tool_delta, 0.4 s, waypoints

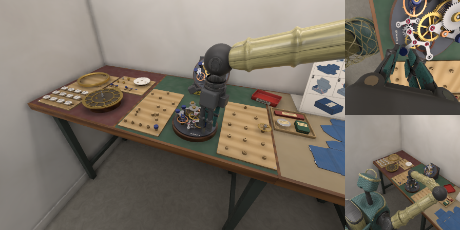R 132 373 437, 0 100 -1, 63 1 78, 23. Base. Camera 452, 0 61 79, 100 0 0

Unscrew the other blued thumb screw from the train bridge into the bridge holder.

R512491500499500500499 B500500499
